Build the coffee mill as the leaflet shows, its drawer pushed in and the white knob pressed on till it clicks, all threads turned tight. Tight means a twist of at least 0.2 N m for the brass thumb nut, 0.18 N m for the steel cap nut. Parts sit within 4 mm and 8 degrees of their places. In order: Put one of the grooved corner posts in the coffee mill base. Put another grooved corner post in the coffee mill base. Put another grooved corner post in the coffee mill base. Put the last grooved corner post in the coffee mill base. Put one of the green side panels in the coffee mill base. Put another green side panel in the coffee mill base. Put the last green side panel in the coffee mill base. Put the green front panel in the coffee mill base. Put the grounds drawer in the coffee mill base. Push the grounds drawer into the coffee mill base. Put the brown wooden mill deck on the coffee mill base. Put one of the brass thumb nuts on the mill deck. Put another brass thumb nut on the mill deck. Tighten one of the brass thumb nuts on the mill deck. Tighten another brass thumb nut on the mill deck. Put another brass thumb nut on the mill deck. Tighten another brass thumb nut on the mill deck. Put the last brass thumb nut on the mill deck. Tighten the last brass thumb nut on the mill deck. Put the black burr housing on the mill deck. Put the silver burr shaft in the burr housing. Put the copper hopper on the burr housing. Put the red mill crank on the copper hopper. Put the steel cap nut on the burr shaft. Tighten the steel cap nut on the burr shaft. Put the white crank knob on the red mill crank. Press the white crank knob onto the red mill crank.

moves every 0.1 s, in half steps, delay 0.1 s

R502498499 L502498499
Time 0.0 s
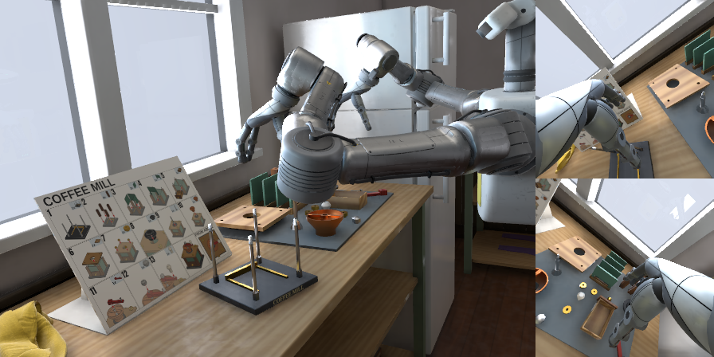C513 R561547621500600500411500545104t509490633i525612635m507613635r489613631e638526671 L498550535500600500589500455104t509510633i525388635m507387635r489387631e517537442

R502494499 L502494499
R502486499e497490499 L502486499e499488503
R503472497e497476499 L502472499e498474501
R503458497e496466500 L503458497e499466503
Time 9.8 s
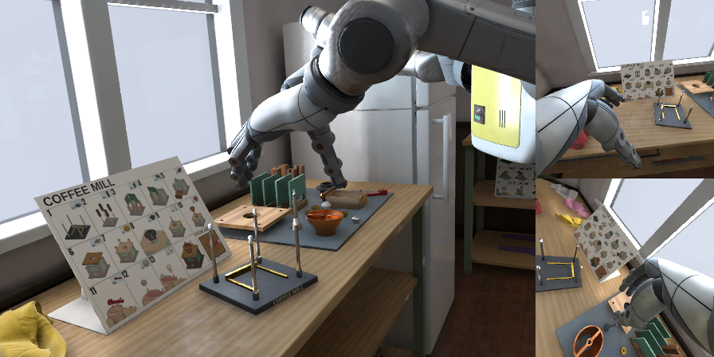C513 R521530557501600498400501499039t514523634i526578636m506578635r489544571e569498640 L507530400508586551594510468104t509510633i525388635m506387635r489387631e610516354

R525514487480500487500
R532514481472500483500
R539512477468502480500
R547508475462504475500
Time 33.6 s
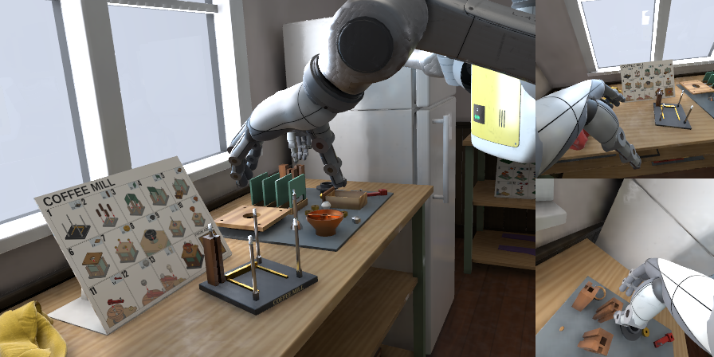C513 R524579678500600499549501587039t514523634i525578636m507578635r489544571e593491654 L507530401508586551594510468104t509510633i525388635m506387635r489387631e610516354

hold
hold
R501498498
R499498496
hold
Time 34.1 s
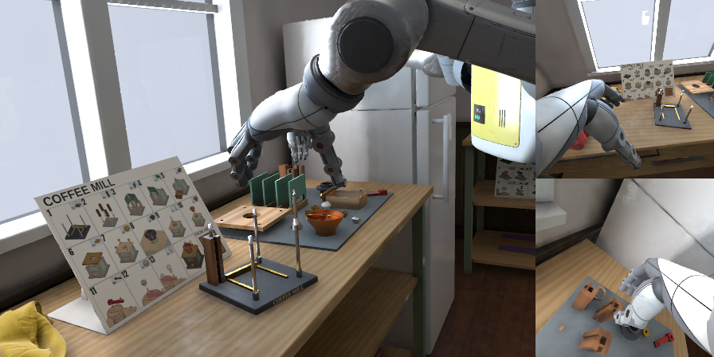C513 R524578678500600499549500587039t514523634i525578636m507578635r489544571e593491654 L507530401508586551594510468104t509510633i525388635m506387635r489387631e610516354

hold
hold
R504518499
R503534497
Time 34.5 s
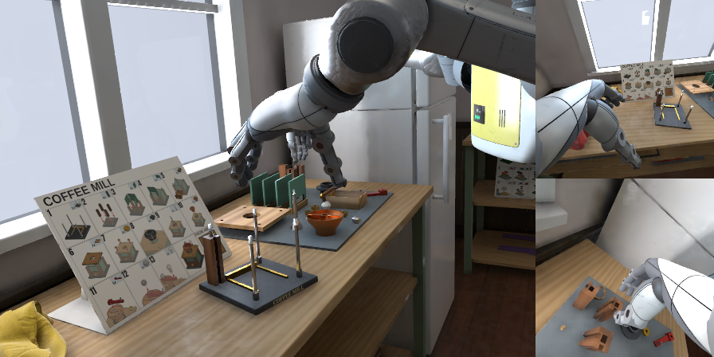C513 R523579677500600499549500587039t514523634i525578636m507578635r489544571e593491654 L507530401508586551594510468104t509510633i525388635m506387635r489387631e610516354

R501542496502498499500
R501538496
R501522498
R503506497501500502500
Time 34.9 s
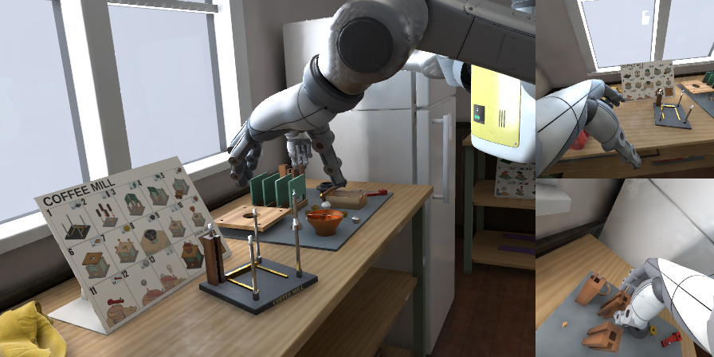C513 R523587677501600500548500588039t514523634i525578636m507578635r489544571e590495653 L507530401508586551594510468104t509510633i525388635m506387635r489387631e610516354

hold
R502498499
Rt500503500i500498500m500498500
Rt501506500i500495500m500495500
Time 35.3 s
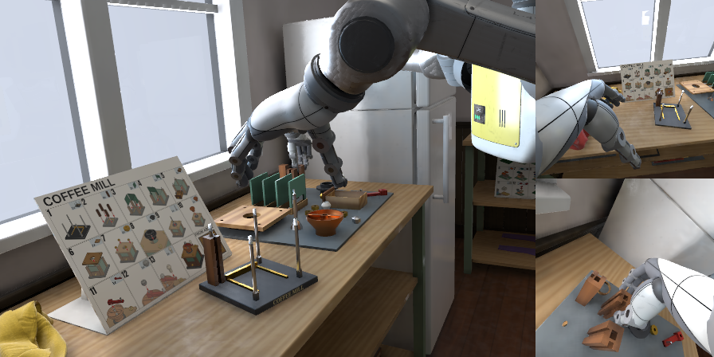C513 R523588677500600500548500588039t514523634i525578636m507578635r489544571e590496653 L507530401508586551594510468104t509510633i525388635m506387635r489387631e610516354

Ri500495500m500495500
Rt501505500i500495500m500495500
Rt501505500i500495500m500495500
Ri500494500m500495500
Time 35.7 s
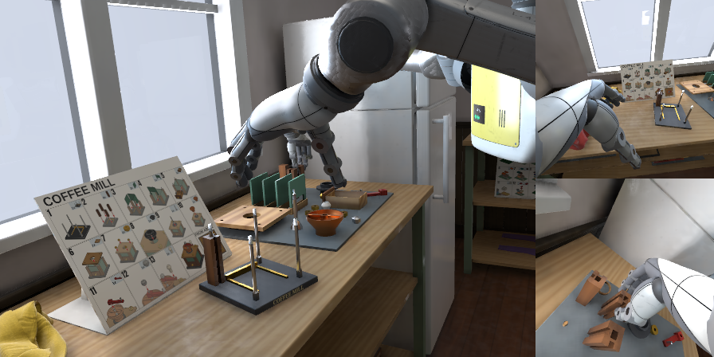C513 R523588677500600500548500588026t515530634i525572636m507572635r489544571e590496653 L507530401508586551594510468104t509510633i525388635m506387635r489387631e610516354

Rt500501500i500499500m500499500
Rt501512496i499495498m499495497r500500499
Rt502523492i499491496m499491495r500500497
Rt503529489i498487495m499487494
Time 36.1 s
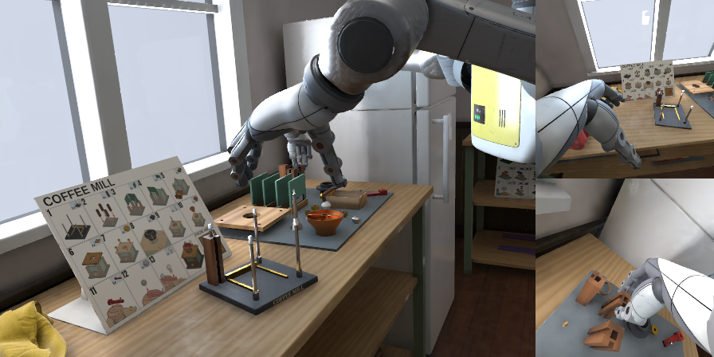C513 R523588677500600500548500588023t515531634i525570635m507571635r489544571e590496653 L507530401508586551594510468104t509510633i525388635m506387635r489387631e610516354

R502494499t502523492i499488497m500489496r500500497
R502472499t501517495i499491498m500491497r500500497
R502446499t501517495r500500497e506474500
R502420493t501517495r500500497e513462501
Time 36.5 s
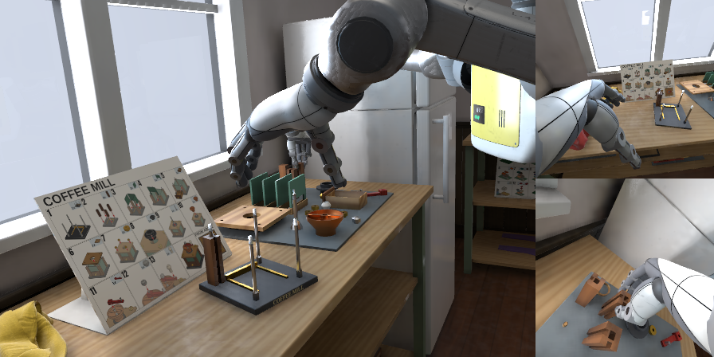C513 R523584677500600500548500588022t516532634i526570635m507571635r489544566e591495654 L507530401508586551594510468104t509510633i525388635m506387635r489387631e610516354

R500400484500496500500t501519494i499490497m499490496r500501497
R496396470499492498500t501522493i498489497m499489496r500501497
R492402455499490498500t502525491i498487496m499487495r500501497
R486422433500486500500t502526491
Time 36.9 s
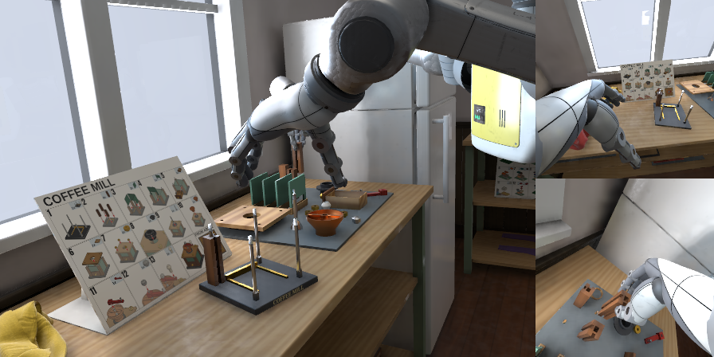C513 R522564672500600501545500589021t516533634i525570635m507570635r489545563e595486654 L507530401508586551594510468104t509510633i525388635m506387635r489387631e610516354

R481444414500480500500t502526491r500501498
R477466400499476498500t502526491
R478484394498476499500t502526491r500501499e465494485
R477492390498476501500t501525491
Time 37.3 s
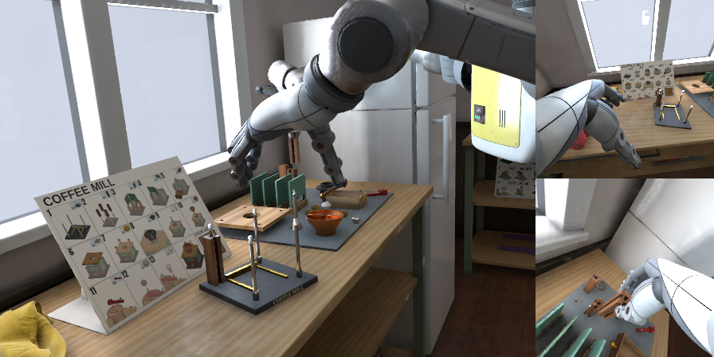C513 R518553653500600501531499595021t516533634i525570635m506570635r489546560e595483653 L507530401508586551594510468104t509510633i525388635m506387635r489387631e610516354

R477492392500476500500t501525491
R477492392499474498500t501525491
R477492392498474499500t501525491
R477492392498476501500t501525491e442502468
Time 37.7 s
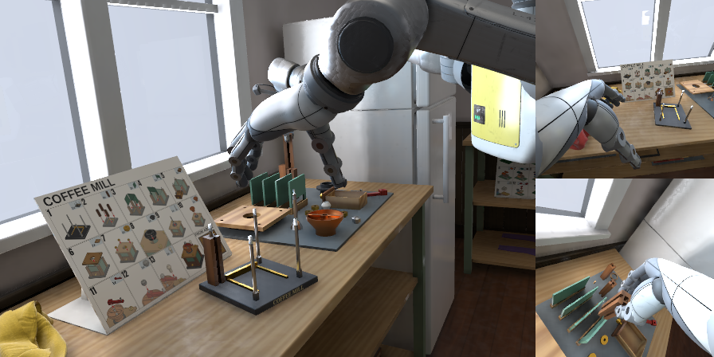C513 R513552630500600501513499599021t516533634i525570635m506570635r489546560e586483649 L507530401508586551594510468104t509510633i525388635m506387635r489387631e610516354

R478492394498476501500t501523492i499488496m500489496e441500464
R478492394498474501500t500520493i499489497m500490496e440504460
R478492394498474501500t500517494i499491497m500491497e438502455
R478492394499476498500t500517495e436486447
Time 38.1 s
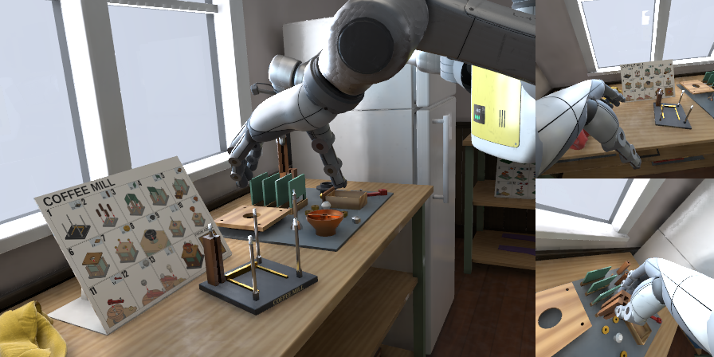C513 R507550606499600501494499600021t516532634i526570635m507570635r489546560e574483642 L507530400508586551594510468104t509510633i525388635m506387635r489387631e610516354

R478492394499476498500t500518495e436478439
R477490392498474501500t500518495e441470433
R478490396498476501500t500518494m499492497e445478434
R478490396498476501500t500521493i499490497m499490496e444492432
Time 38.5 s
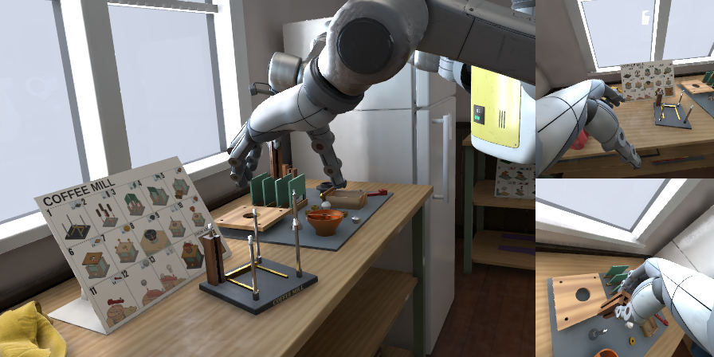C513 R502549583500600501475499597022t515532634i525570635m507570635r489546560e561479630 L507530400508586551594510468104t509510633i525388635m506387635r489387631e610516354

R478492394498474501500t500519494i499491498m499491497e446500432
R478492396498474501500t500518494e452496430
R478492396498476501500t500519494e458476422
R478490396498476501500t500522493i498489497m500489496e461478417
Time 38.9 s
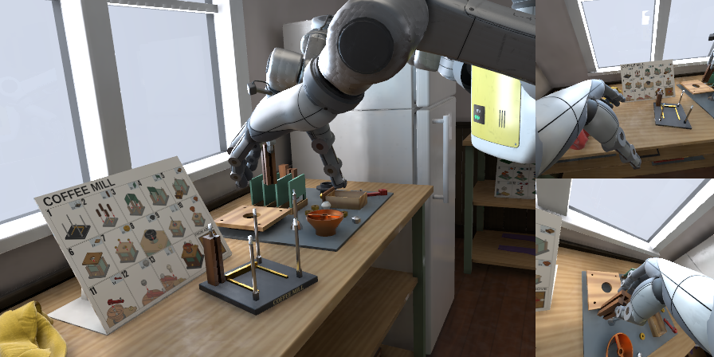C513 R497548560500600500458500591022t516532634i526570635m507570635r489546560e549477615 L507530400508586551594510468104t509510633i525388635m506387635r489387631e610516354

R480488396500476500500t500519494i498490497m500490496e465490423
R478490396499474502500t500522492i498489496m500489495e465506423
R478492396499474502500t500525491i499488496m499488495e468506422
R479494398498476501500t500526491i499487496e472508420
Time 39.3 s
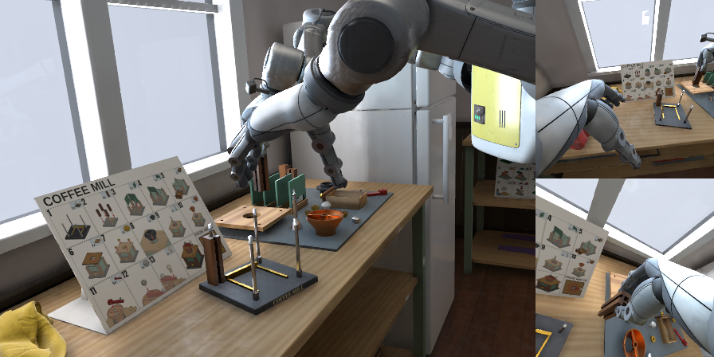C513 R491546537500600501442500581021t516532634i525570635m507570635r489546560e542474597 L507530400508586551594510468104t509510633i525388635m506387635r489387631e610516354

R480496404498478501500t500526491m499488495e477510423
R487512435499484502500t500526490e483516446
R494524469499490502500t500526490
R500520494t500526490
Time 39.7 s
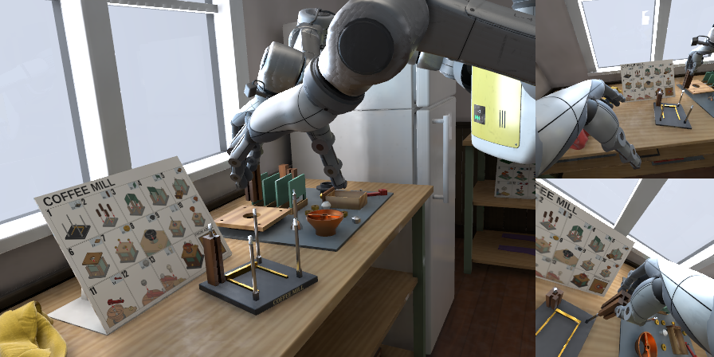C513 R487547519500600501431500572021t516532634i526570635m507570635r489546560e537475582 L507530400508586551594510468104t509510633i525388635m506387635r489387631e610516354

Rt500522493i498489497m500489496
Rt499517495i498491498m500492497
Rt499517495
Rt499518494i499491497
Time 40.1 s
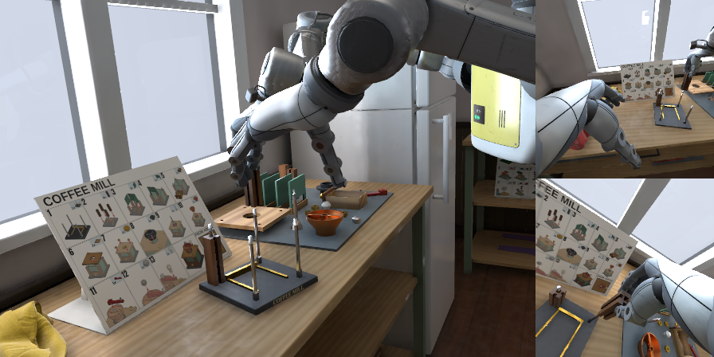C513 R487549518500600500430500572022t516532634i525570635m507570635r489546560e536477582 L507530401508586551594510468104t509510633i525388635m506387635r489387631e610516354

Rt499518494
R501498504t499518494
R502498506t499518495
Rt499518495
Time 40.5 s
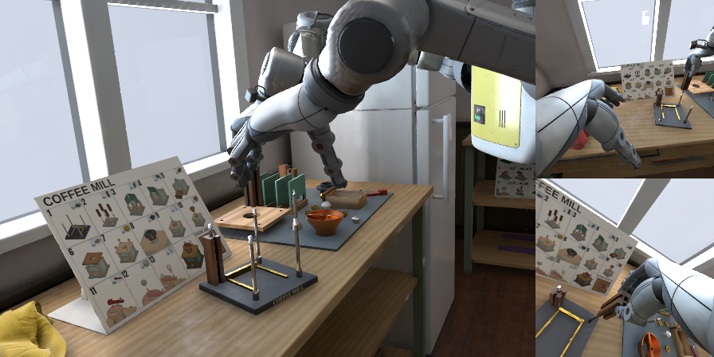C513 R487549518500600500430500572022t516532634i526570635m507570635r489546560e536477582 L507530400508586551594510468104t509510633i525388635m506387635r489387631e610516354

Rt499518495
Rt499518495
Rt499518495
R503500503500502500500t499518494
R503500503499504498500t499518494
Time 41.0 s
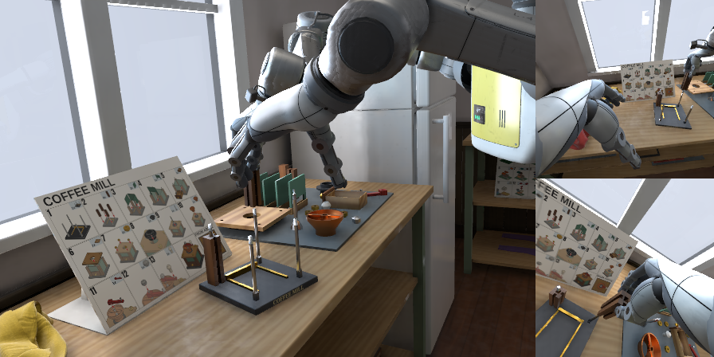C513 R487549519500600500430500572022t515532634i526570635m507570635r489546560e536477582 L507530400508586551594510468104t509510633i525388635m506387635r489387631e610516354

R503502503499504498500t499518494
R502506501t499518495
Rt499518495
Rt499518495
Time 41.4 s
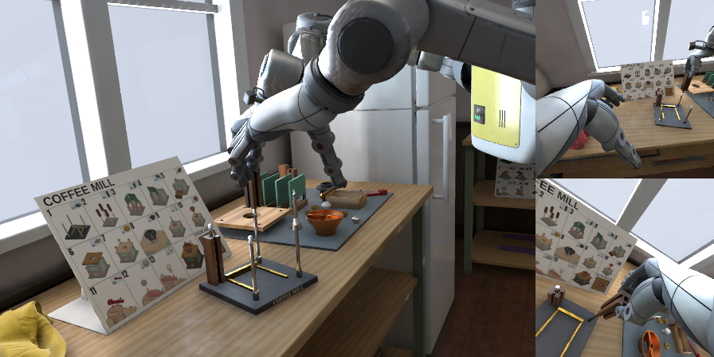C513 R487551519501600500432501573022t515532634i526570635m507570635r489546560e536478581 L507530400508586551594510468104t509510633i525388635m506387635r489387631e610516354

Rt499518494
Rt499518494
Rt499518494
R503500503t498518495
R501502504499500498500t498518495
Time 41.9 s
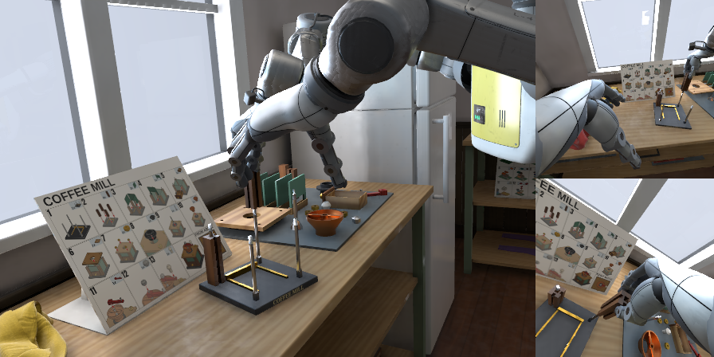C513 R487551519501600500432501573022t516532634i526570635m507570635r489546560e536478581 L507530400508586551594510468104t509510633i525388635m506387635r489387631e610516354

R501502502t498518495
R502504501t498518494
R502506501t498518494
R503506503t498518494
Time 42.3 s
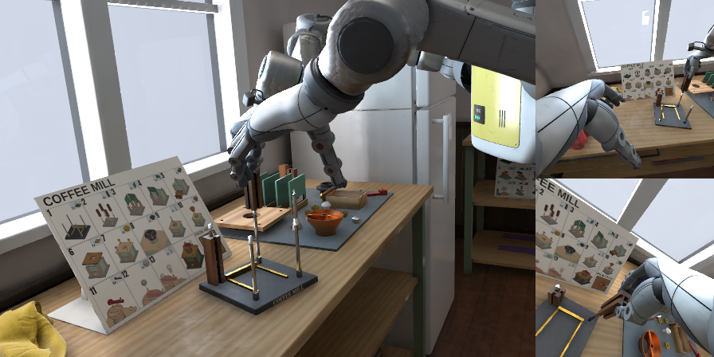C513 R487551519502600500432501573022t515532634i526570635m507570635r489546560e536478581 L507530400508586551594510468104t509510633i525388635m506387635r489387631e610516354

R503506503t498518495
R503506503t498518495
R502506501t498518495
Rt498518494
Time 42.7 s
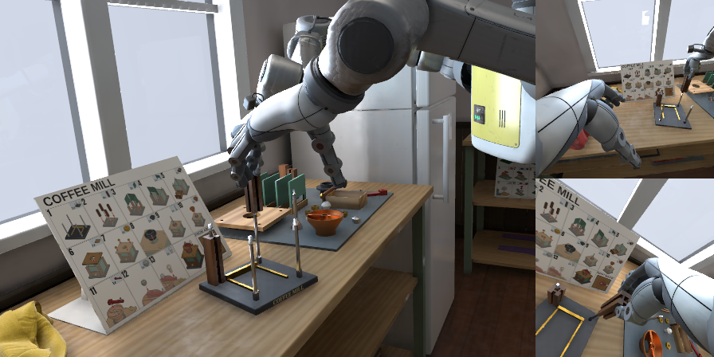C513 R487553519502600500432501573022t515532634i526570635m507570635r489546560e536480581 L507530400508586551594510468104t509510633i525388635m506387635r489387631e610516354

Rt498518494
Rt498518494
Rt498518495
R503502503t498518495
